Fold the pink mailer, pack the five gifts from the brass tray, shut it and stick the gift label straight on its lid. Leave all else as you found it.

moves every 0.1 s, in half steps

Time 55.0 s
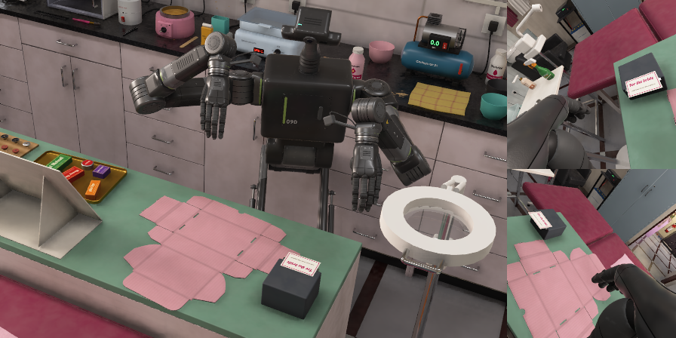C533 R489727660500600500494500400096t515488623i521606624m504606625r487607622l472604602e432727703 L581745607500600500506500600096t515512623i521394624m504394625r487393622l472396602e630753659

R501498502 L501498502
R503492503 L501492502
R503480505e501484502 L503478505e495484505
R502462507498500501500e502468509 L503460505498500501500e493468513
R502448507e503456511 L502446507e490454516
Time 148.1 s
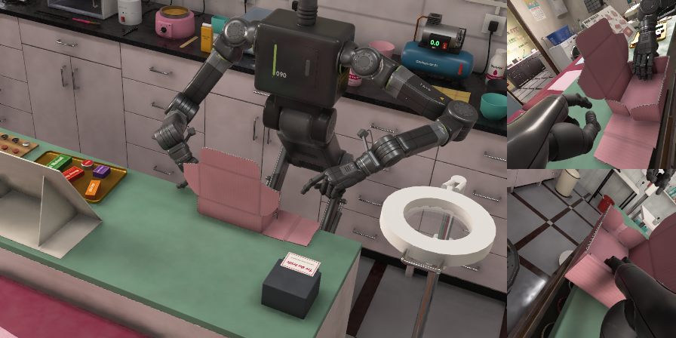C533 R476798671501600497590498457096t515464607i521630607m504630608r488631604l469625584e452766755 L565766633470595511590524536000t533431606i527386619m506460571r497464562l471463554e664725681

Lt486596517i494483488m498441549r497472550l500490539
Lt484590497i495487490m499413530r494429547l497449549
Lt487560482m499430505r497414522l488415520
Lt494527484m499464492r502433495l490427494
Lt499510492i499499499m500489495r500469488l500462482
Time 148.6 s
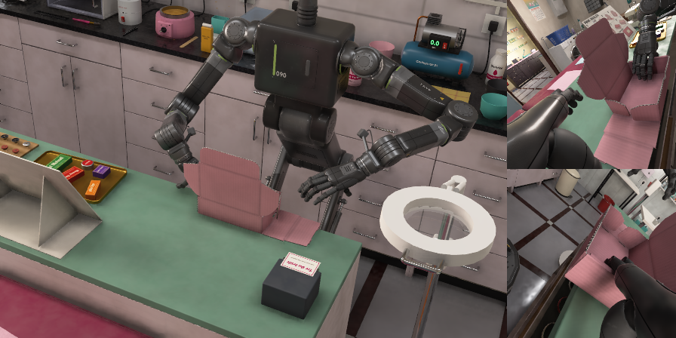C533 R476798671501600497590498457096t515464607i521630606m504630608r488631604l469625584e452766755 L565766633470595511590524536096t516534608i522371608m504372609r490375609l463383592e664725681

Lm500496498r500489493l502487489
R498498501l499500500 L497498503500502500500t499499503i500510508m500508508r499506506l506502502
R497478503502502501500 L492500508494512507500t503491507i500510508m500509508r498507506l506504505
R497456505504502501500 L488500515491524512500t502495503i500502501m500502501r499502501l503499499
R497440503506500502500l500500499 L485500519488532515500t499494503i500502502m500502501r499503502l502500500
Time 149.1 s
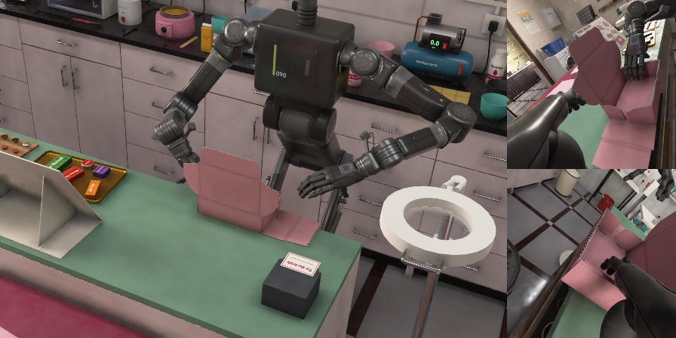C533 R475793672500600499590499456096t515464607i521630606m504630608r488631604l469625584e451765754 L563766635466593511592530525096t518530613i521377613m504376614r489376610l469380589e663727681

R499438502506500502500t501503503i500497503m500497503r500497503l501498502 L484500521488532515500t497493504i500507505m500507505r499508506l501505505
R515430490t501509507i500491507m500492507r500492507l503494507 L482500520488532515500t498491505i500512508m500512508r499511508l502509508
R535428478t500512510i500488510m500489510r500488510l503491510 L484502521488532515500t499492505i500513508m500512508r499512508l501510508
R554440467t500510508i500488509m500488509r500488509 L485500519487534517500t500493504i500512507m500512506r499512506l501511508
R564462461t500507505i500489508m500488508r500487508l501490508 L485500519488534515500i500511505m500512504r499512504l501511507
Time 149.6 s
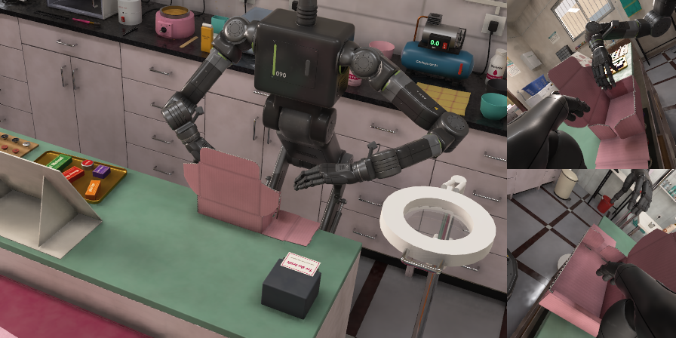C533 R483777667499600501590501457096t515475617i521617617m504618619r488618615l472616594e451761745 L559766640456589512589545494096t515519620i521393623m504392624r488392621l471393600e659736681

R573478457501500498500t500505502i500488507m500487507r500487507l500489508 L482500520488532515500t500496502i500512503m500512502r500512502l501510506
R571490457t500504502i500488507m500488506r500488505l500490508 L483500518488530513500t500493503i500510501m500511500r500511500l501507504
R549494472t500504502i500488505m500488503r500490503l500490507 L491500512494520509500t500490504i500510500m500512500r500512500
Rt500506503i500489502m500489501r500492501l500491505 L496498507497508503500t500490503i500511500m500512500r500512500
Rt500508504i500492501m500495500r500494500l500493504 Lt500491502i500512500m500512500r500512500l500503501
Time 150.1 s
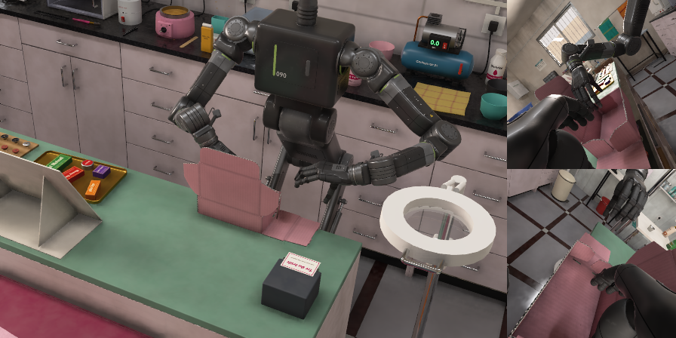C533 R495775660500600501590501456096t515484621i521598625m504599625r488601621l472599605e457760734 L556767643451586514583551476081t515507624i521411626m504411625r487411622l473402606e654742680

Rt500510504m500497500r500496500l500499500 Lt500492500i500511500m500510500r500505500l500507503
Rt500511503l500499501 Lt500490500i500504500m500505500r500505500
Rt500503501i500497500m500498500 Lt500489500i500503500m500503500r500504500l500509502
Rt500513503i500492501m500495500 Lt500488500l500508501
Rt500501500i500501500m500499500 Lt500498500i500502500l500507500
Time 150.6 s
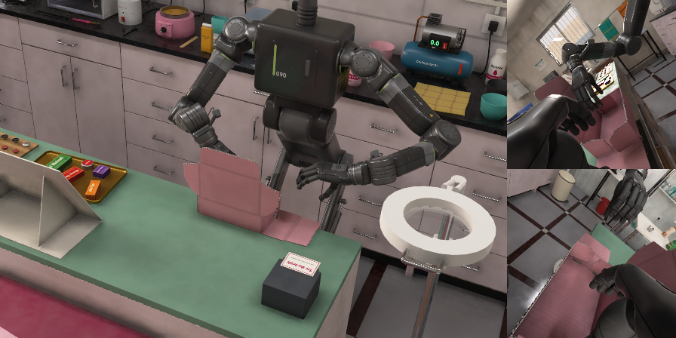C533 R495775660500600501590500456081t515497625i521592626m504595625r488598621l472597606e457760735 L557767643451586514583551476057t515491625i521419626m504419625r488419622l473415609e654742680

Rt500506501i500500501m500499500 Lt500490500i500507500m500504500
R499500502t500495498i500502499r500499500 Lt500499500i501500500m499500500
R505530497t500501499m500499500r500497500l500498501 L511520499t500496500i500499500
R513572491500498500500t500499500i500502500 L528550495500498500500
R512594493t500512501i500496501m500496500 L540572490e509512521
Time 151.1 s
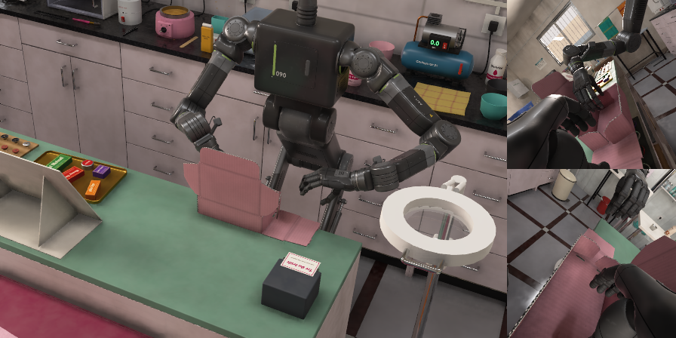C533 R497784658500600501590500457083t515497625i521595626m504594625r488595621l472596607e459762736 L560773642451586513583551477053t515488625i521420626m504419625r488419622l473417609e655743681

R505590497t500502500i500499500m500499500 L543578485i500499500e504514518
R498568501t500506500i500496500m500499500 L530574487
R497548503t500496499i500503499m500502500 L514570495
R499526504 L499568502
L493568504
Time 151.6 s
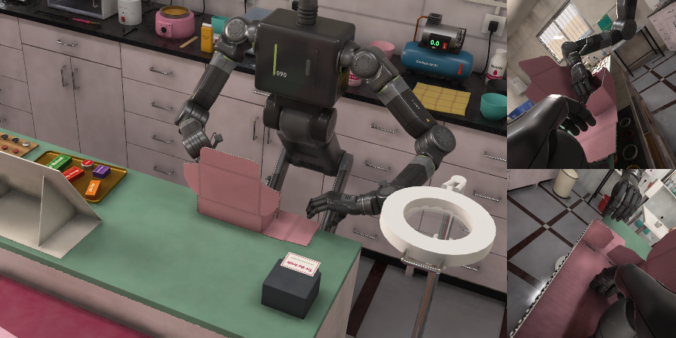C533 R497795658500600500590500457077t515501625i521594625m504591624r488595621l472595607e462765739 L565792640451586513583551477053t515487625i521420626m504419625r488419622l473417609e653749685

R495520503502498501500t500497500m499504501 L480548507
L466522512
R495520505t500497499m499505501 L459502516
Rm499506501 L456496517
Rt499496499m499507502 L465476514e502494494
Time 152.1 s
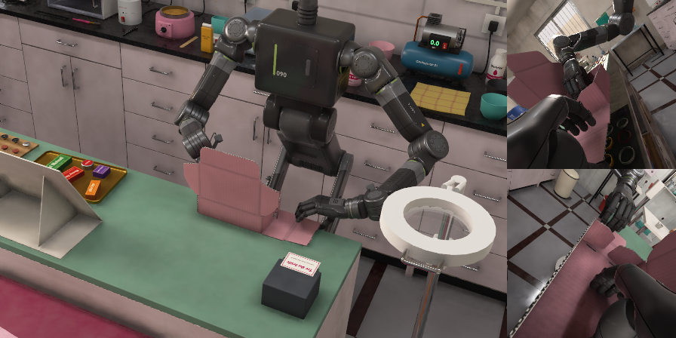C533 R497795658500600499591500458078t515501624i521595625m504591624r488595621l472595607e462765738 L557796644451586513583550477053t515488625i521420626m504419625r488419622l473417609e649754685

Rt499496500 L475446508e511478489
Rm499508502 L479426501t500497500
Rt499496500m499509502 L473422499
Rm499510502 L464424497t499495500
L457428497
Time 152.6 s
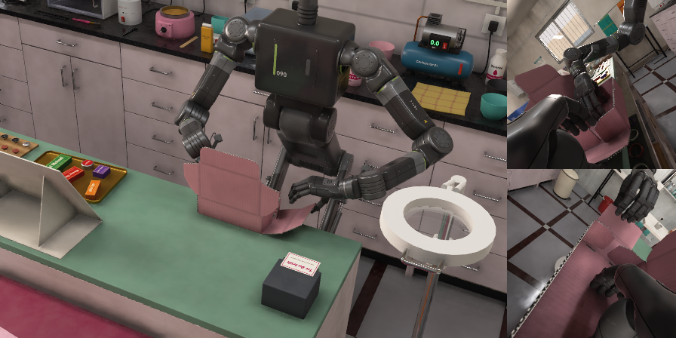C533 R497795658501600499591499458079t515499624i521595625m504592625r488595621l472595607e462765739 L551778644451586513583550477053t516488625i521420626m504419625r488419622l473417609e650749681

Rt499496499m499511501 L449436499t499496500
L440444499
Rm499511501 L433450503t499496499
Rm499511501 L429458510
Rm499512501 L427470516e460502471
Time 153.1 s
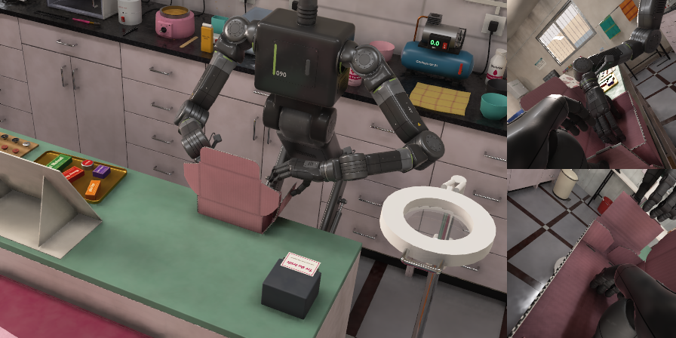C533 R497795658501600499591498458081t515498624i521595625m504592625r488595621l472595607e462765739 L535766646451586513583550477051t515486624i521420626m504419625r488419622l473417609e642748673

Rt500499500 L424480521
Rm499513501 L423490525
L425498526
L447500519t499499500
Rm499514500 L478494506
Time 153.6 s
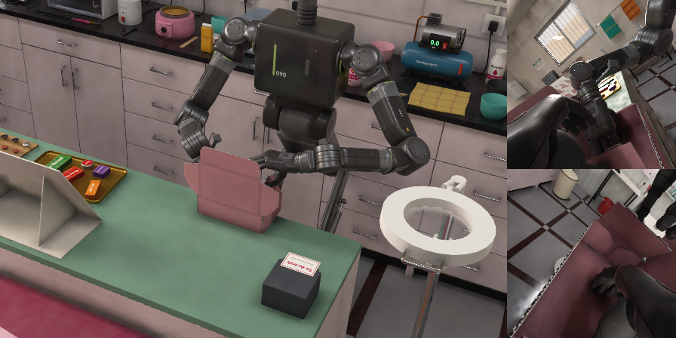C533 R497795658501600499591498458080t515498624i521595625m504593625r488595621l472595607e462765739 L519764651452586513583550477053t514487624i521420626m504419625r488419622l472417609e630751668

Rt499499500 L523482485
L560470468t500497501
L586470457t501497501
Rt499500501m499508501 L593478454
L596484451t501499500
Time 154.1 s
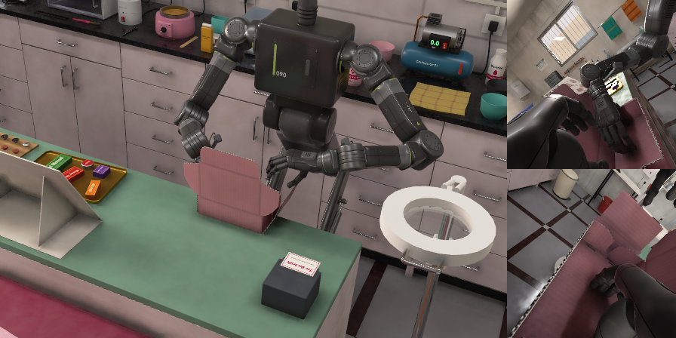C533 R497795658501600499591499458083t515498625i521595625m504598625r488595621l472595607e462765739 L537758643451586513583551477050t515485625i521420626m504419625r488419622l473417609e639746670

L594484450t501501500e552466514
Rt500505500i500497500m500501500 L565488466t500502500
Rt500513500i500493501m500497500 L529494483
Rt501523500i500489501m500494500
Rt501525500i500490501m500493501
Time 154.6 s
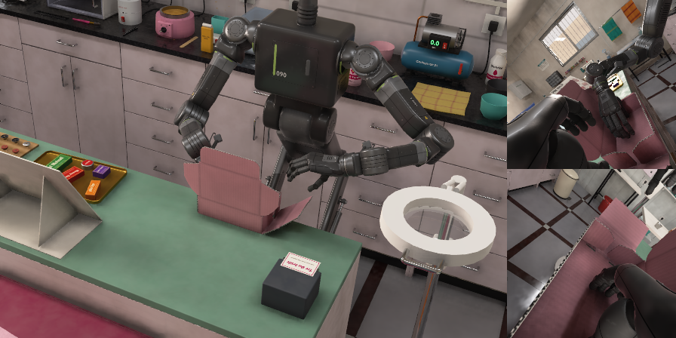C533 R497795658500600499591499458078t515501625i521591626m504597625r488595621l472595607e462765739 L548756637451586513583551477052t515486625i521420626m504419625r488419622l472417609e647741672

Rt501519501i500493501m500494501
Rt500510500i500497500
Rt500503500i499500500
Rt500501500i500501500m500498500 L497500497
Rt500499500i500503500
Rt500498500 L497500497
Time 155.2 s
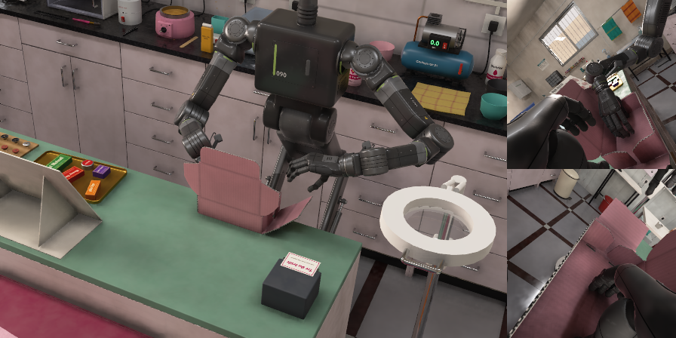C533 R497795658500600500591500458071t515505625i521589626m504594625r488595621l472595607e462765738 L548756637451586513583551477052t515486625i521420626m504419625r488419622l472417609e646741672

Rt500497500i500504500
L496500499
Rt500496500
Ri500505499m501500500 L507506496499502498500t500502500i500498500m500499500r500498500l500499500
L534524488495508488500
L561542479492514477500t500503500i500497500m500497500r500497500l500498501
Rt500496499i500502500 L573550476491518473500
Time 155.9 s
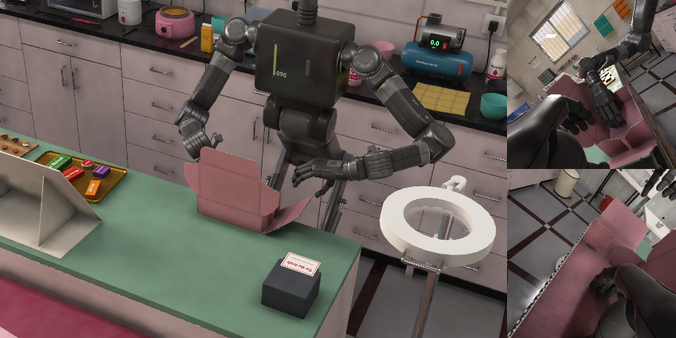C533 R498795658500600500591500458074t515504625i521593625m504593624r488595621l472595607e462765738 L555761634458590513585543471055t515488625i521418626m504418625r487417622l472415609e647740672

Rm500501501 L570554477490518475500t500503500i500498500r500498500l500498500
L558562482494516478500
L543572487494512482500r500499500
L523586492
L500582500
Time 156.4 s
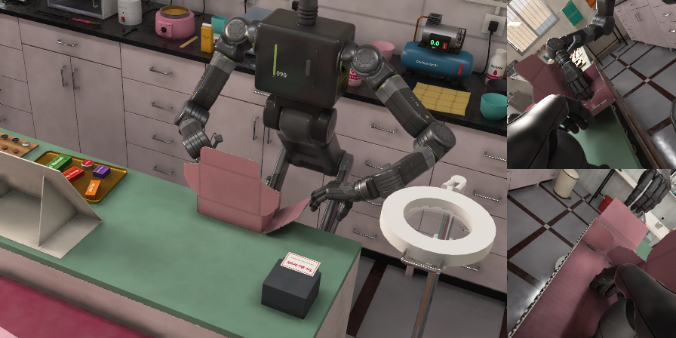C533 R498795658500600499591500458075t515504624i521594625m504593624r488595621l472595607e462765738 L569779630475596511587527459059t515491625i521416626m503416625r487416622l472414609e647740672

L467546514
L441512526499500502500e483514495
L430500531504500509500e480516497
L432504532507500514500m501499500
L432508532508500517500
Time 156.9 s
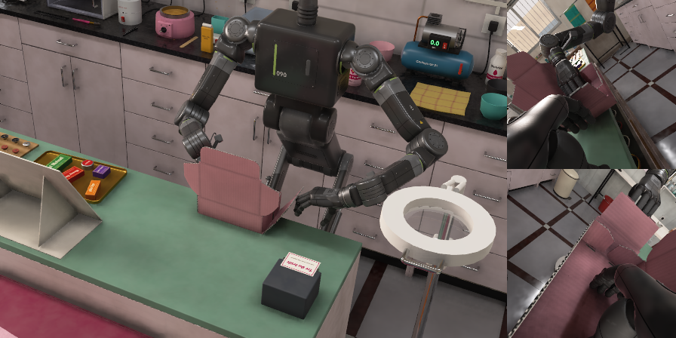C533 R497795658500600499591500458075t515504624i521594625m504593624r488595621l472595607e462765738 L557785636470594514585533460060t515491625i521416626m504416625r487415622l472414609e642746672

L434504530507500512500
L437492529501500502500
L441476526494500490500
L453460521489500478500
L460456518485500471500
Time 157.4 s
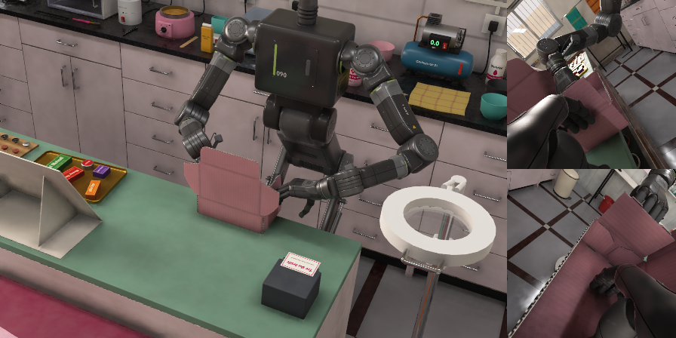C533 R498795658500600499591500458075t515504624i521594625m504593624r488595621l472595607e462765738 L542782643472595513586531459059t515491625i521416626m505417625r487415622l472414609e636748669

L456464519484500467500m499497501
L448480524484500467500
L443498526487500470500m499494501
L448516525490500477500t500498499i500497500m500498500r500502500l500502500
L460530518
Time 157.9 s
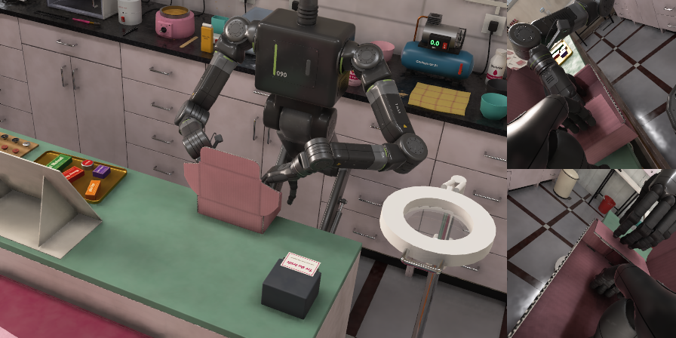C533 R498795658500600499591500458075t515504624i521594625m504593624r488595621l472595607e462765738 L532778648497600501590503457057t515490625i521419625m504417625r487416622l472414609e624744661

L477538510t500498500i500503500m500504500r500504500l500504500
L491536504t500499500i500501500m500500501r500505500l500504500
L498532501t501491500i500505500m500501500r500506500l500506500
L502530499t501479497i500510499m500504500r500505500
L505528497t501480497m500505499l500503500
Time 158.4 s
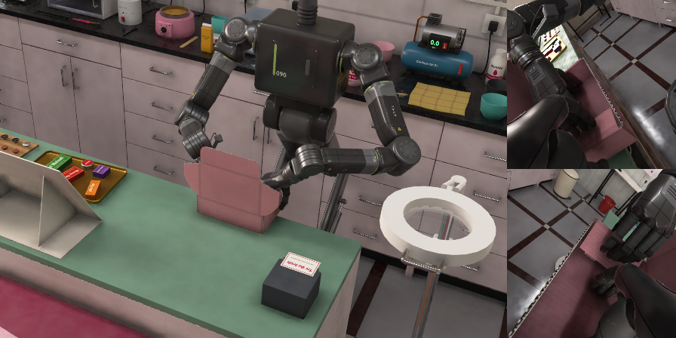C533 R497795658500600499591500458075t515504624i521594625m504593625r488595621l472595607e462765738 L529786649499600500590501457044t516480624i521423625m504420625r487423622l472421609e621748662

L505524495t500490498m500506499r500502500l500502500
L507518496t500502501i500504500m500504500r500507500l500507500
L507510496i500503500r500507500
L507504496t500503501m500502500r500506500l500506500
Lt500499500i500504500m500502500r500504500
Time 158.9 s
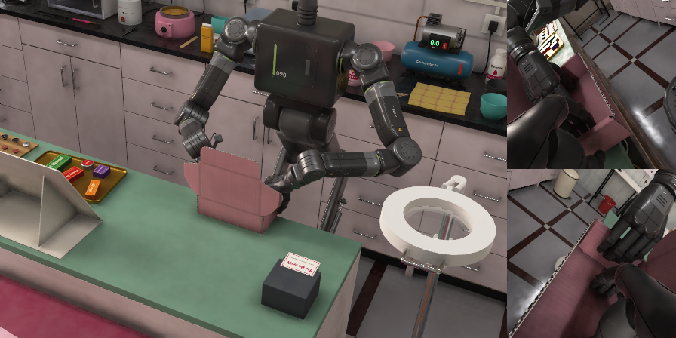C533 R497795658500600499591500458075t515504624i521594625m504593624r488595621l472595607e462765738 L531790648499600500590501457031t516473623i521428625m504427625r487430622l472429609e622749663

L503498497m500502500r500502500l500502500
L501496498t500498500i500504500m500502500r500502499
L501494498t500497500i500505500m500503500r500502499l500502500
Lt500496499i500506499
L501494498t500494499i500507499m500504500l501502500
